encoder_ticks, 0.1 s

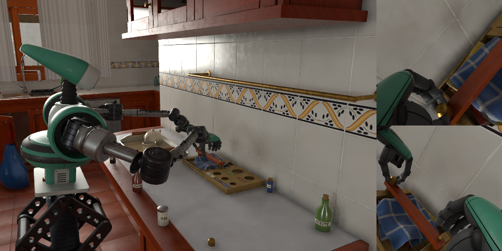R joints 71 48 -66 96 67 -38 18, 618 -96 126, 24 30 -92, 80 47 37, 45, tips 15 17 124, 21 77 125, 4 77 125, -12 78 121, -28 79 109. L joints 85 34 -81 71 65 -47 23, 690 130 77, 11 -5 -99, -93 33 -13, 11, tips 16 -37 122, 23 -65 125, 7 -61 124, -10 -43 56, -22 -42 51. Torso joints 264. Base. Camera -87 -1312 591, 43 87 -23, 90 -45 -1
2859,2599,1299,3145,2805,1616,2249,45,15,17,124,21,77,125,4,77,125,-12,78,121,-28,79,109,3013,2435,1121,2856,2792,1514,2311,11,16,-37,122,23,-65,125,7,-61,124,-10,-43,56,-22,-42,51,264,0,0,2048

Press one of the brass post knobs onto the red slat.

2860,2596,1299,3141,2808,1615,2247,45,15,17,124,21,76,125,4,77,125,-12,78,121,-27,79,109,3005,2430,1119,2846,2790,1521,2308,0,21,-68,106,20,-42,116,6,-47,118,-10,-43,55,-21,-42,51,263,0,0,2048
